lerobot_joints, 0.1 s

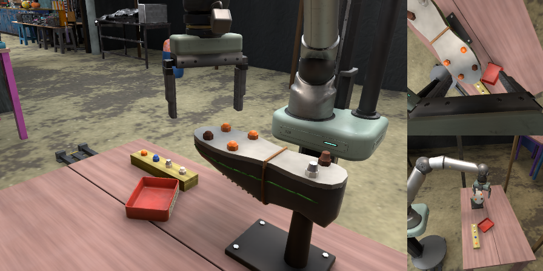R joints -18 36 -26 70 18 77 114, 643 40 257, 1 4 -100, 85 -52 -2, 110. Torso joints 450. Base. Camera 1050 372 430, -71 -59 -40, -64 77 2
{"j1.pos": -18.3, "j2.pos": 36.2, "j3.pos": -26.0, "j4.pos": 70.2, "j5.pos": 17.7, "j6.pos": 76.8, "j7.pos": 114.3, "grip.pos": 100, "t1.pos": 449.9, "forward.pos": 0.0, "left.pos": 0.0, "turn_left.pos": 0.0}

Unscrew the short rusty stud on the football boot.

{"j1.pos": -19.7, "j2.pos": 37.5, "j3.pos": -26.4, "j4.pos": 68.8, "j5.pos": 16.1, "j6.pos": 77.2, "j7.pos": 115.6, "grip.pos": 100, "t1.pos": 449.9, "forward.pos": 0.0, "left.pos": 0.2, "turn_left.pos": 0.0}
